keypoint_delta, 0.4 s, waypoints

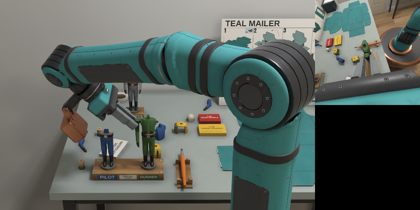R -65 558 971, 72 69 1, 0 1 -100, 15. Base. Camera 718, 0 46 89, 100 0 0

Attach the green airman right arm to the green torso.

R506500501500500488500500508 B501500500
